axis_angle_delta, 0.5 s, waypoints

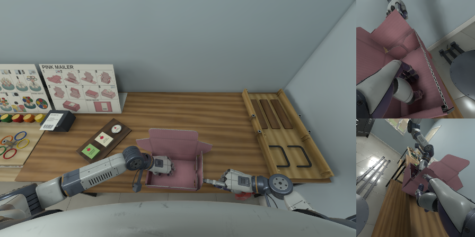R 244 -185 843, 10 40 -91, 22 89 41, 0, tips 27 84 87, 22 141 100, 5 40 64, -9 37 59, -21 42 107. L 309 69 798, 0 1 -100, -7 100 1, 30, tips 15 -24 124, 21 -69 126, 4 -69 126, -12 -69 121, -28 -71 110. Base. Head 0 54. Camera 119 0 1526, 58 0 -81, 0 -100 0

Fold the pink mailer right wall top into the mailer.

right position: 0.4 0.0 -0.2; rotation: -0.18 0.78 -0.60 0.2; thumb: 0.1 0.0 0.0; index: 1.0 0.5 -0.7; middle: 0.0 0.0 0.0; ring: 0.0 0.0 0.1; little: 0.3 0.0 0.0
left position: 0.0 0.2 -1.2; rotation: 0.99 0.15 0.08 1.4; gripper: 4.0; thumb: 0.0 0.1 0.0; index: 0.1 -1.9 0.1; middle: -0.1 -0.2 0.1; ring: 0.0 0.1 0.0; little: 0.0 0.0 0.0
base: 0.0 0.0 0.0
head: -0.2 0.0
